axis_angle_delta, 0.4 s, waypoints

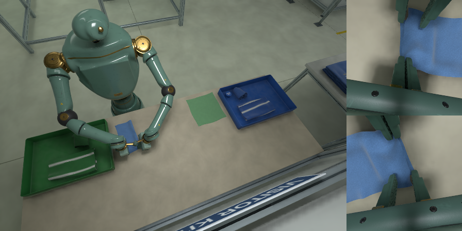R 539 -42 30, -1 5 -100, 100 0 -1, 28. L 537 38 18, 0 -52 -86, -100 0 0, 2. Base. Camera 887 121 1094, -42 19 -89, 33 94 4

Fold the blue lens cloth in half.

right position: -0.2 0.6 -1.1; rotation: -0.98 0.22 -0.03 0.6
left position: 0.0 0.1 0.0; rotation: -1.00 -0.06 -0.01 4.0; gripper: 0.3
base: 0.0 0.0 0.0
